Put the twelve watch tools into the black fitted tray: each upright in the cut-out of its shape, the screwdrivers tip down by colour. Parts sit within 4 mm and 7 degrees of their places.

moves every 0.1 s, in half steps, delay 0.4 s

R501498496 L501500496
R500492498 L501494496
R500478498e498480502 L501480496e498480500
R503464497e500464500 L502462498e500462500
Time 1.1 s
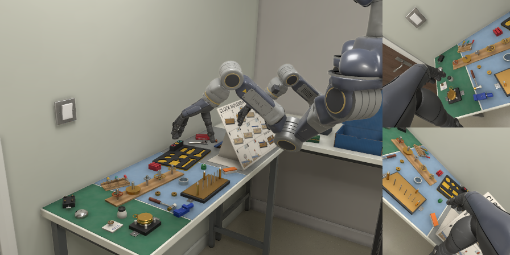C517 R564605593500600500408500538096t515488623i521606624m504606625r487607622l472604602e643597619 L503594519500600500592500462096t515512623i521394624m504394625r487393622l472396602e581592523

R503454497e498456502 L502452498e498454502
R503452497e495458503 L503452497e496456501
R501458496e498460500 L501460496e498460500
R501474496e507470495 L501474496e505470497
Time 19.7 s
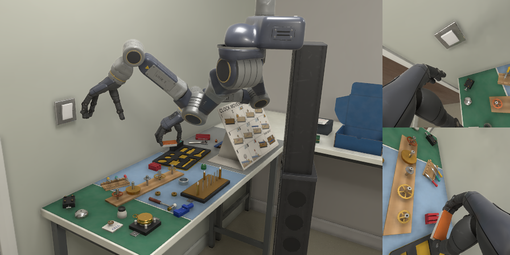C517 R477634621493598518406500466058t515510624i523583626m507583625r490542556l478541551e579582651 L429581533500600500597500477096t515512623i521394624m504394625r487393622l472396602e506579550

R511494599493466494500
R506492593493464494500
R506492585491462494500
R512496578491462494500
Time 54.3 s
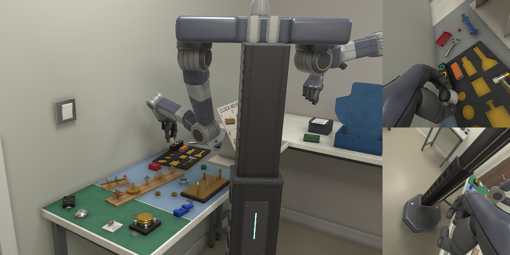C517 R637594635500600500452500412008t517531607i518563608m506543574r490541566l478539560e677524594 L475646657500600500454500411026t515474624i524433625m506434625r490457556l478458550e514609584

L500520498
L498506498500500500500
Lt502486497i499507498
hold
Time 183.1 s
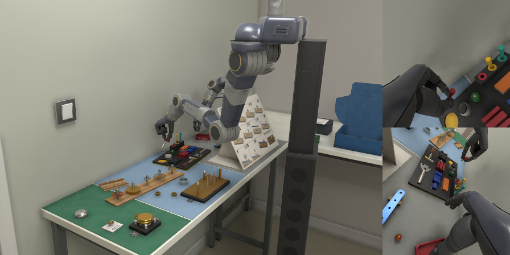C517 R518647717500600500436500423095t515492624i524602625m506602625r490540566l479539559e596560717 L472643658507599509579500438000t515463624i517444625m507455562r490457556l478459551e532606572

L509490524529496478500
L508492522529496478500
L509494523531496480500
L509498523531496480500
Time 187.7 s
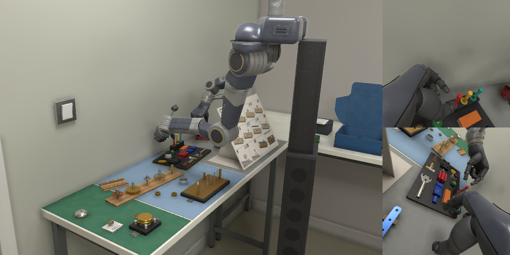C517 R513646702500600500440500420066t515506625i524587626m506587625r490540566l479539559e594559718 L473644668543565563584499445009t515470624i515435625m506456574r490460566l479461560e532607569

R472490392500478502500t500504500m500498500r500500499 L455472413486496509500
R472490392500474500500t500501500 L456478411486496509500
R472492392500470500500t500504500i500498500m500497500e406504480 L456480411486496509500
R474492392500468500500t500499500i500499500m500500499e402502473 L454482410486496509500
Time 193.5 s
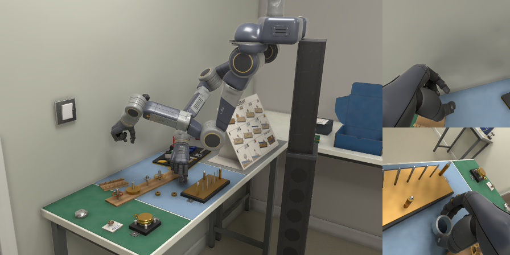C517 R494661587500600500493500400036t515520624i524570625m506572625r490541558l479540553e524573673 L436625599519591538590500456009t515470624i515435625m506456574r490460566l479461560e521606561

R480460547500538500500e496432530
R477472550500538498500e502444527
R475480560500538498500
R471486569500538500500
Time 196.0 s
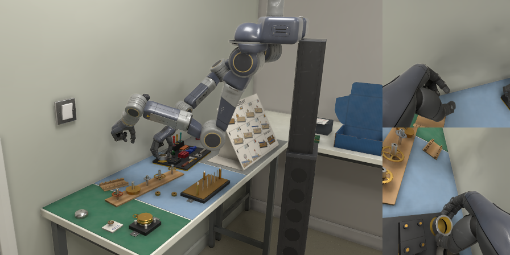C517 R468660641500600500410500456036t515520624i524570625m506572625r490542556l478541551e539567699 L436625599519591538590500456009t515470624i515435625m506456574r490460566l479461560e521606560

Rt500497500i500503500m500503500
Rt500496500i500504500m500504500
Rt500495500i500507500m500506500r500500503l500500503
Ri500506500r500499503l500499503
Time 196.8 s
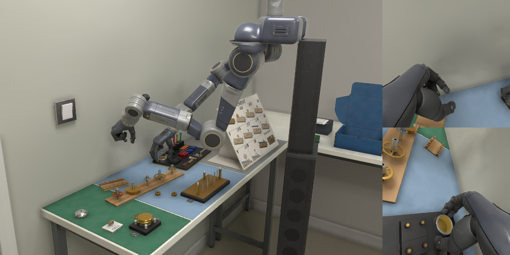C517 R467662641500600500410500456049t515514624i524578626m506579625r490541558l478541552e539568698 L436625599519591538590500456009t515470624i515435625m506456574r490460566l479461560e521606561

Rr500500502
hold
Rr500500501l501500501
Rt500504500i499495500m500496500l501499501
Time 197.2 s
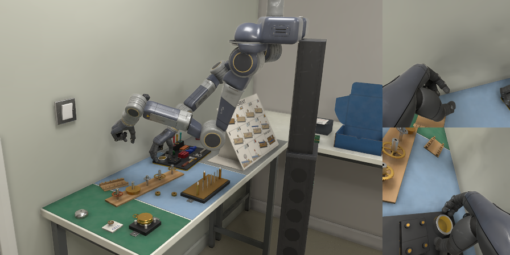C517 R467662641500600500410500456052t515513624i524580626m506580625r490540565l478540558e539568698 L436625599519591538590500456009t515470624i515435625m506456574r490460566l479461560e521606560

Rt500505500m500495500
R502498500t500505500i500495500m500495500
Rt500504500i500494500m500495500
Rt500504500i500494500m500495500
Rt500504500i500497500m500495500
Rt500501500m500499500
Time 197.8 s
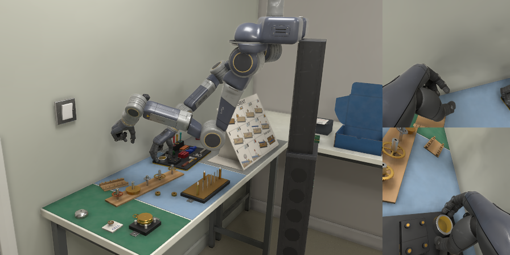C517 R467662641500600500410500456046t515516624i524577626m506577625r490540566l479539559e539568698 L436625599519591538590500456009t515470624i515435625m506456574r490460566l479461560e521606560

Rt500505499i500496499m500498499
Rt501509498i499494498m500496498r500500497l500501498
R502498498t501512498i499493498m500494498l501500497
Rt501511498r500500497l501500497
R500498498r500500497l501501498
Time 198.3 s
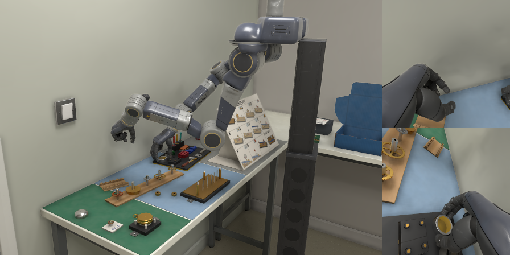C517 R467662641500600500410500456038t515519625i524573626m506573626r490540566l479539559e539568698 L436625599519591538590500456009t515470624i515435625m506456574r490460566l479461560e521606560

Rr500500497l501500498
Rt500508498i499495499m500497499l500500498
Rt500503500i500498500m500499500r500500501l500499500
Rt500499500i500501500m500501500l500500502
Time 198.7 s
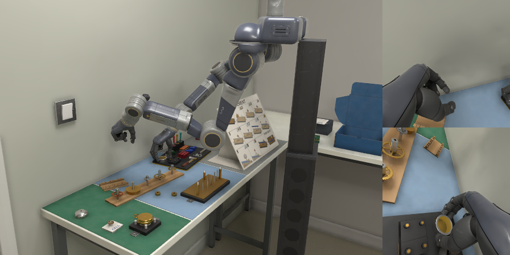C517 R467662641500600500410500456036t515520624i524571625m506572625r490540563l479539557e538568698 L436625599519591538590500456009t515470624i515435625m506456574r490460566l479461560e521606560

Rt500498500i500502500m500502500
Rt500497500i500504500m500504500
Rt500496500i500504500m500504500
Rt500495500i500506500m500506500r500500502l500500501
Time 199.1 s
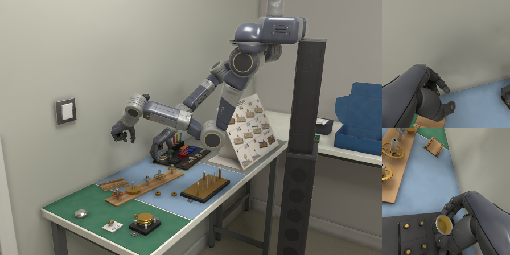C517 R467662641500600500410500456038t515519624i524572625m506572625r490540562l479539555e538568698 L436625599519591538590500456009t515470624i515435625m506456574r490460566l479461560e521606560

Rt500497500i500505500l500500502
Rm500503500r500500502
Rr500500502l500500502
hold
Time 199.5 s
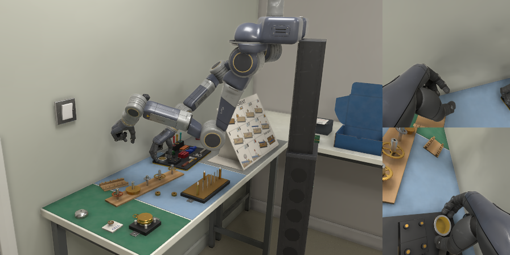C517 R467662641500600500410500456048t515515624i524577625m506578625r490540563l479539557e538568698 L436625599519591538590500456009t515470624i515435625m506456574r490460566l479461560e521606560

hold
R504482499e493484505
R504462499
R504442499
R507426495
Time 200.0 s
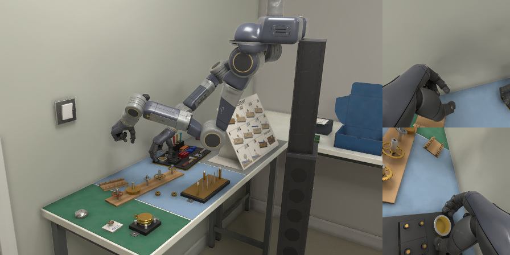C517 R467662641500600500410500456052t515513624i524580625m506580625r490540566l478539559e538568698 L436625599519591538590500456009t515470624i515435625m506456574r490460566l479461560e521606560

R512414492
R519412488e505448524
R533416481e508454520
R543424472e512464519
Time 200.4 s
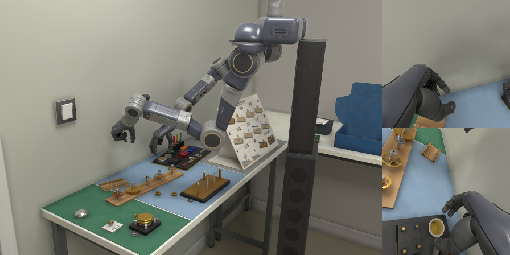C517 R468650641500600500410500456052t515513624i524580625m506580625r490540566l478539559e539561702 L436625599519591538590500456009t515470624i515435625m506456574r490460566l479461560e521606561

R548440469
R548458469
R538474475
R524486483
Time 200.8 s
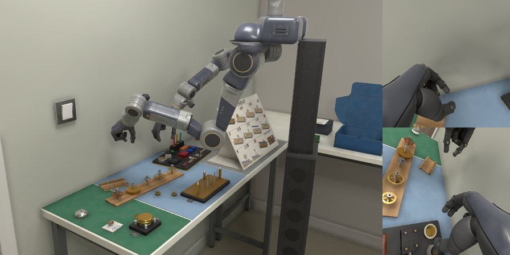C517 R472634638500600500410500456052t515513624i524580625m506580625r490540566l478539559e541553706 L436625599519591538590500456009t515470624i515435625m506456574r490460566l479461560e521606561

R512494490
hold
hold
hold
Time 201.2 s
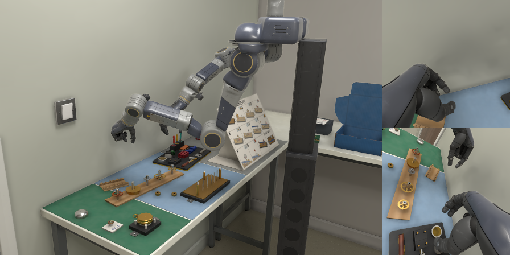C517 R481625632500600500410500456052t515513624i524580625m506580625r490540566l478539559e544551709 L436625599519591538590500456009t515470624i515435625m506456574r490460566l479461560e521606561

hold
hold
R503500497
hold
R502500498
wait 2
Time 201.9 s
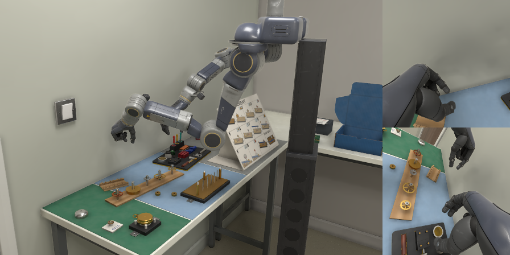C517 R482625631500600500410500456052t515513624i524580625m506580625r490540566l478539559e544552709 L436625599519591538590500456009t515470624i515435625m506456574r490460566l479461560e521606561

hold
hold
hold
hold
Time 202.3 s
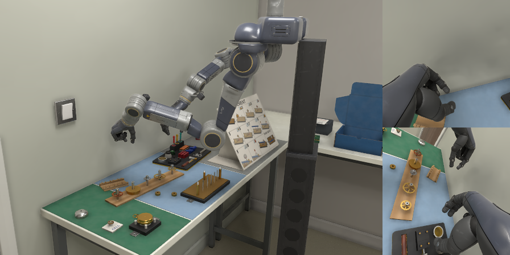C517 R482625631500600500410500456052t515513624i524580625m506580625r490540566l478539559e544552709 L436625599519591538590500456009t515470624i515435625m506456574r490460566l479461560e521606561

hold
hold
hold
hold
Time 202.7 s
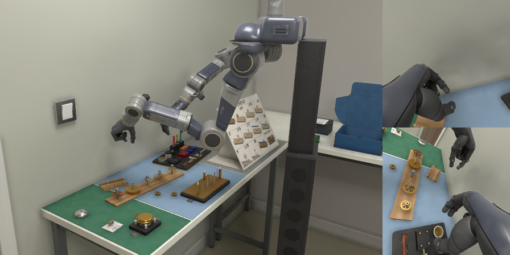C517 R482625631500600500410500456052t515513624i524580625m506580625r490540566l478539559e544552709 L436625599519591538590500456009t515470624i515435625m506456574r490460566l479461560e521606561

done
